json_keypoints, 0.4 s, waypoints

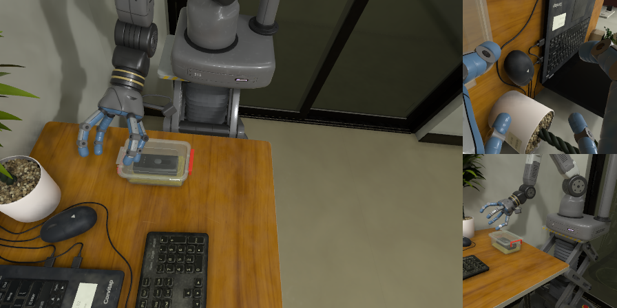R 409 -165 125, 82 -12 -56, 35 -66 66, 89, tips 0 -52 123, 51 0 123, 0 51 123, -52 0 123. Camera 688 14 582, -55 9 -83, -2 99 12
{"arm": {"points": [310.9, -149.9, 192.5, 389.7, -128.3, 89.0, 428.5, -200.7, 161.3], "thumb": [0.0, -51.5, 122.9], "index": [51.4, 0.0, 123.0], "middle": [0.0, 51.3, 123.0], "ring": [-51.8, 0.0, 123.1]}}

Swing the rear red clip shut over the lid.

{"arm": {"points": [268.6, -231.1, 172.2, 346.1, -195.6, 71.6, 397.5, -249.5, 151.5], "thumb": [0.0, -52.3, 123.4], "index": [51.7, 0.0, 123.0], "middle": [0.0, 51.5, 123.0], "ring": [-51.5, 0.0, 123.7]}}
